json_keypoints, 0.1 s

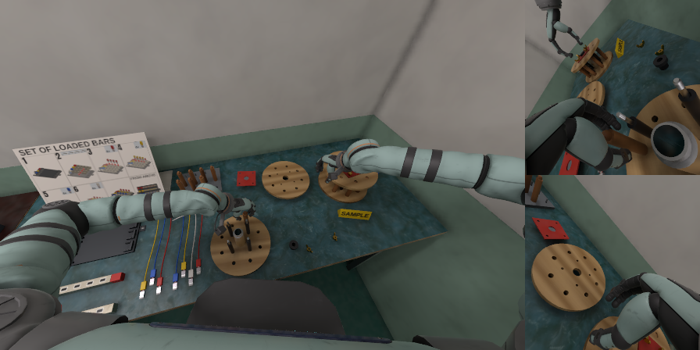R 509 -199 172, 0 0 -100, 94 34 0, 42, tips 13 12 105, 20 66 105, 6 67 106. L 374 84 84, 3 1 -100, -55 83 -1, 27, tips 13 -19 105, 20 -59 105, 5 -59 106. Base. Head 3 49. Camera 80 4 663, 65 3 -76, 5 -100 0
{"right": {"points": [508.9, -199.0, 291.8, 479.3, -209.7, 171.9, 538.1, -188.7, 171.8], "thumb": [12.5, 11.6, 104.9], "index": [20.4, 66.4, 105.5], "middle": [5.9, 67.0, 105.8]}, "left": {"points": [370.8, 82.1, 204.4, 361.2, 103.5, 84.3, 387.6, 64.0, 84.6], "thumb": [12.6, -19.3, 104.8], "index": [20.3, -59.2, 105.4], "middle": [5.0, -59.4, 105.7]}, "base": [0.0, 0.0, 0.000], "head": [0.052, 0.848]}

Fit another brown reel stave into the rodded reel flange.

{"right": {"points": [508.9, -198.9, 291.8, 479.2, -209.7, 171.9, 538.2, -188.6, 171.8], "thumb": [12.7, 11.0, 104.8], "index": [20.4, 66.6, 105.5], "middle": [5.8, 67.1, 105.7]}, "left": {"points": [370.9, 81.9, 214.0, 361.2, 103.4, 93.9, 387.7, 63.7, 94.2], "thumb": [12.7, -19.0, 104.8], "index": [20.3, -58.8, 105.4], "middle": [4.9, -59.1, 105.7]}, "base": [0.2, -0.1, 0.000]}
